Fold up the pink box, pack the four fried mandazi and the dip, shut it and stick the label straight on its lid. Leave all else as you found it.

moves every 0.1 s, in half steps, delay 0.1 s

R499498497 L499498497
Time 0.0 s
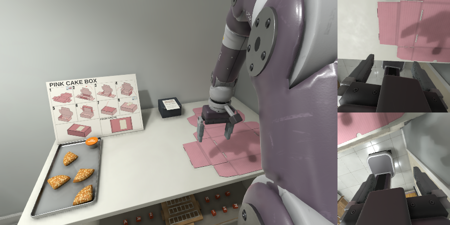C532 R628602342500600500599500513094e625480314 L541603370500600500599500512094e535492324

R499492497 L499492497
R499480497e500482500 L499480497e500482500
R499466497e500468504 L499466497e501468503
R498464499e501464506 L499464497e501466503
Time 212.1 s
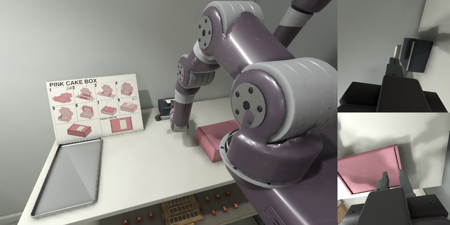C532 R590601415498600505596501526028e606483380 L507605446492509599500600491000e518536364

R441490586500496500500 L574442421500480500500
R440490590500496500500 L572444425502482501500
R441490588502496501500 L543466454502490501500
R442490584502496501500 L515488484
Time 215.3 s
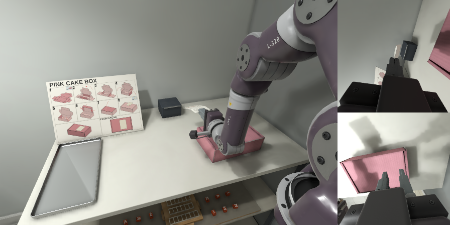C532 R583598417498600505595501530028e609498365 L535593404480509597502600491000e547520335

hold
hold
L534506488500502500500
L566516478500504500500
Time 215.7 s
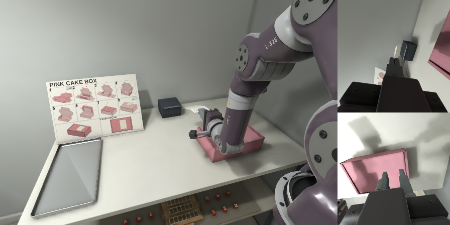C532 R583598417498600504595501530028e609499365 L535594405480509597502600491000e547520335

R501498498 L579520477500504500500
L579520479502504501500
L577522480500506500500
L575520479500506500500
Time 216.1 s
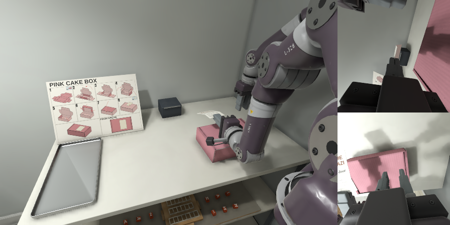C532 R583598417498600504595501530028e609499365 L552599400483509598501600491000e559524334

L575520479500506500500
L576520477500506500500
L578520478501506498500
L571518481501506498500
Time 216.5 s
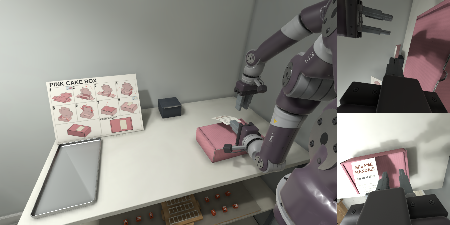C532 R583598417498600504595501530028e609499365 L569604396487509599501600491000e572529331

L544512487
L513502494
L499498497500502500500
hold
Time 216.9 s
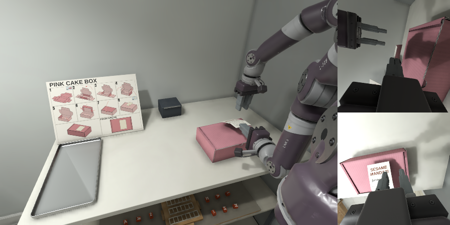C532 R583598417498600504595501530028e609499365 L577606394489509599501600491000e579532328

hold
hold
hold
R500498496 L499498497
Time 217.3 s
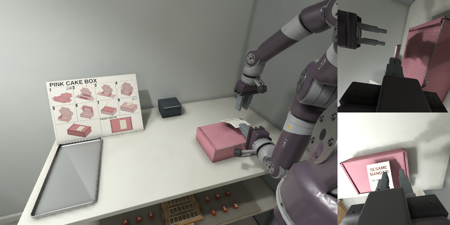C532 R583598417498600504595501530028e609499365 L577606394490509599501600491000e579532328

L498498496
hold
R499496497
hold
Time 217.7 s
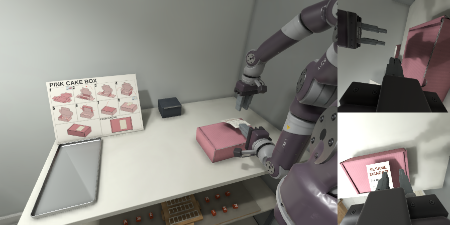C532 R583598417498600504595501530028e609499365 L577606393490509599501600491000e579532328

hold
R477518488 L502514494499500502500
R452536479 L503530492497500501500
R442542475 L501534491
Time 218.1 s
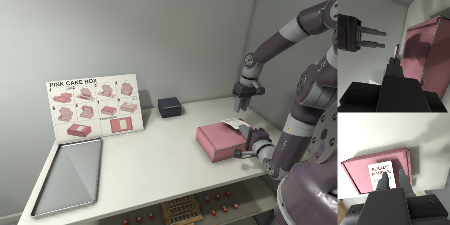C532 R579601415498600504595501530028e608500365 L577608393489509599501600491000e579533328

R446538477502498501500 L500530493497500501500
R466524486 L502526494496500500500
R490512494 L502520497
R499532497499500502500 L501510498
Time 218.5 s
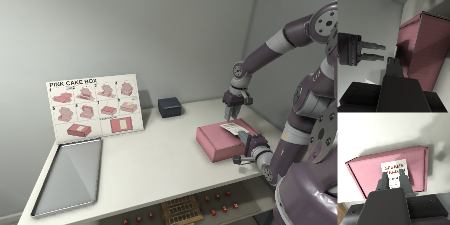C532 R570608412498600505595501531028e601507364 L577615392489512599501599489000e580539328

R501560498497500501500
R501558498498500499500
R501536498 L499500497500500500510
R500514496 L500498496500500500509
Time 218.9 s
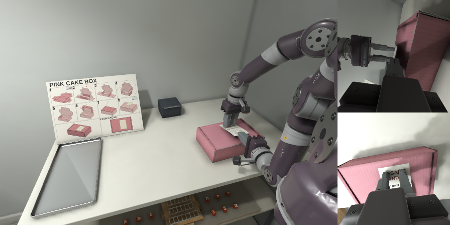C532 R570619412498600503595501531028e600516365 L577616392489512599501599488001e580540328

R500504496
hold
L499500497
L501500487
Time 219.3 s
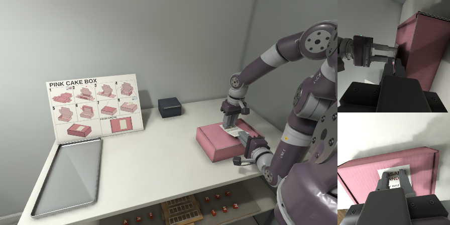C532 R570619412498600504595501531028e600517366 L577616392489512599501599488008e580540328

L503498473
L503498469
L500494467
L470480455504500500500
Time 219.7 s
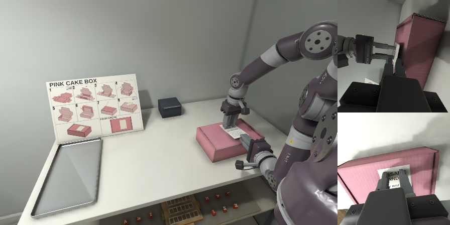C532 R570619412498600504595501531028e600517366 L578616386489512599501599488008e582540326

R501502498 L441466444507500500511
R501492498 L425470450
R502482494 L419478460503502499511
R507484474 L417482463
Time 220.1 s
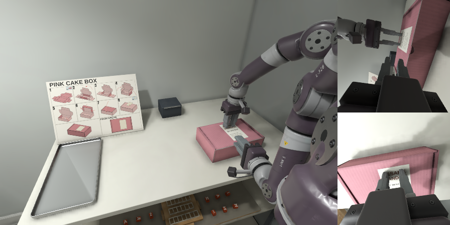C532 R570618412498600503595501531028e600517366 L565610376490510599501600490030e577537325

R513496454498500499500 L417482463502500501510
R511510464 L418482462
R505518484498500499500 L423484465502498501500
R502502497 L452490479
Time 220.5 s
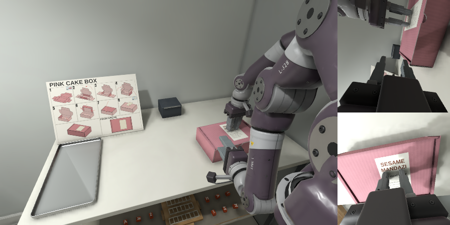C532 R572619405498600503595501531028e600512363 L547607368490510599501600491040e557535328

R502482497 L484496495503498499500
R512484474 L500498500
R517496454
R513512465
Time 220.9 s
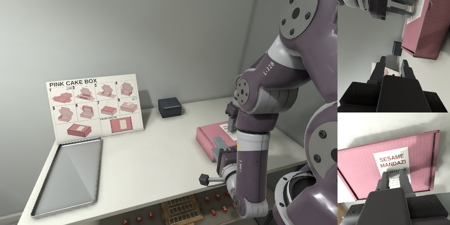C532 R573618402499600502595501531028e600509362 L543606367489509599501600491040e548535328

R505520484
R500502496
R500482496
R509484475
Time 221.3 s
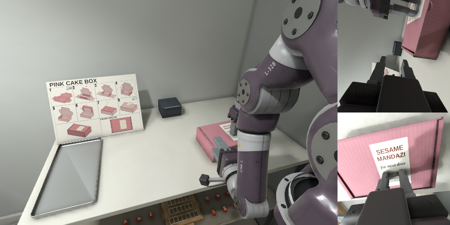C532 R574619399499600502595501531028e600508361 L543606367489508599501600492040e548535328

R516496453
R512512463
R506518487
R503494499
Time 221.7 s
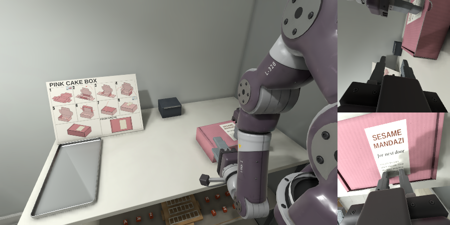C532 R576620392499600502595501531028e600504359 L543606367489508599501600492040e548535328

R506460502
R526434507
R551422513
R565418518
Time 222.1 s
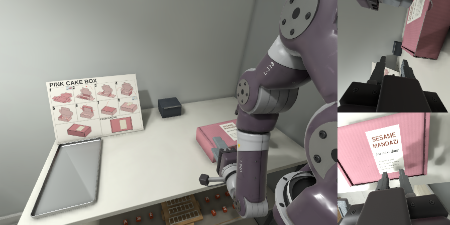C532 R580610394498600503595501531028e603498358 L543606367489508599501600492040e548535328

R565422518
R540452511
R512484503
hold
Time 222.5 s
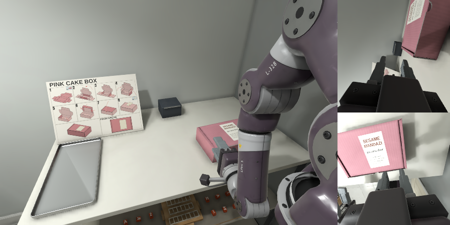C532 R591597397498600503595501531028e612486357 L543606367489508599501600492040e548535328

hold
hold
L502498497
hold
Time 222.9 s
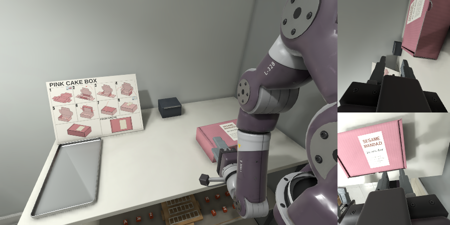C532 R591597397499600502595501531028e612486357 L543606367489508599501600492040e548535328

L502500497
hold
hold
hold
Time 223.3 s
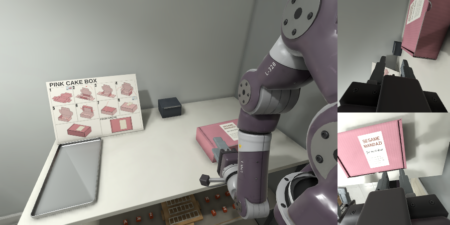C532 R591597397499600502595501531028e612486357 L543606367489508599501600492040e549535327

L501498498
hold
hold
hold
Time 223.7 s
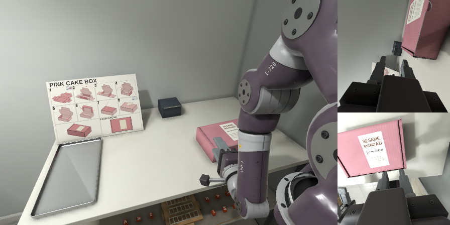C532 R591597397499600502595501531028e612486357 L543606367489508599501600492040e549535328

hold
hold
hold
hold
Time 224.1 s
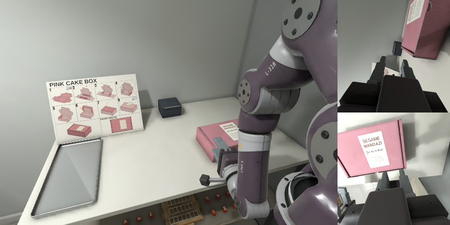C532 R591597397499600502595501531028e612486357 L543606367489508599501600492040e549535328

done
